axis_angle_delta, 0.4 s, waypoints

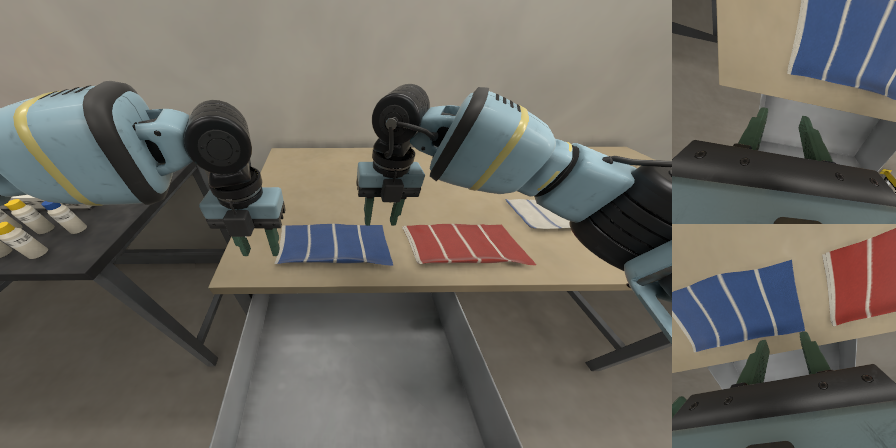R 563 -95 970, 0 1 -100, 1 -100 -1, 44. L 482 140 969, 0 0 -100, 0 -100 0, 44. Base. Head 0 43. Camera 209 0 1287, 73 0 -68, 0 -100 0

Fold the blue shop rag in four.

right position: -0.2 0.0 0.1; rotation: -0.27 -0.94 0.23 0.1
left position: -0.2 0.0 0.1; rotation: -0.04 -0.95 -0.30 0.1
base: 4.4 -0.4 0.0
head: 0.0 0.1
